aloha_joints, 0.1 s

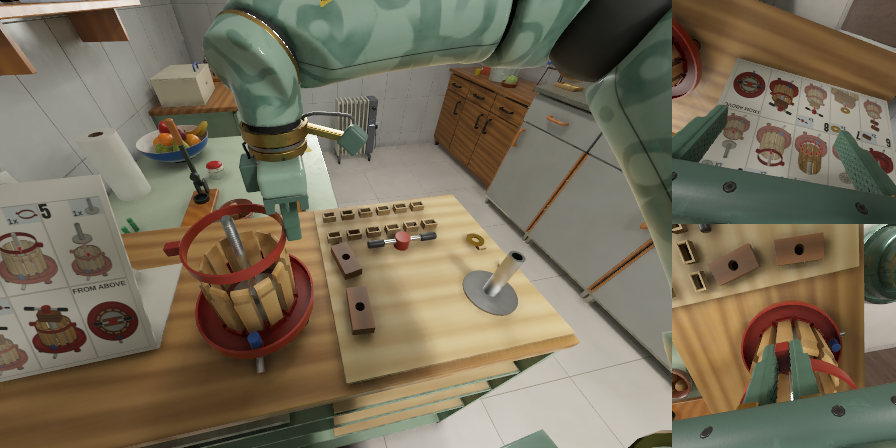R joints 130 17 -104 100 -92 99 141, 436 -31 1070, -1 -1 -100, -100 6 1, 14. L joints 153 76 -109 121 158 -131 94, 383 356 1142, 17 0 -99, 0 100 0, 110. Torso joints 278. Base. Head -16 43. Camera 171 -22 1318, 70 -20 -69, -27 -96 0
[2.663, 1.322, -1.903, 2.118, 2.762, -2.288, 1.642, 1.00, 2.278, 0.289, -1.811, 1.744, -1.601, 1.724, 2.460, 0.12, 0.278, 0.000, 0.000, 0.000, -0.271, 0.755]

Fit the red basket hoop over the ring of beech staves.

[2.663, 1.323, -1.902, 2.118, 2.762, -2.288, 1.641, 1.00, 2.233, 0.290, -1.824, 1.763, -1.629, 1.673, 2.497, 0.00, 0.278, 0.000, 0.000, 0.000, -0.271, 0.756]
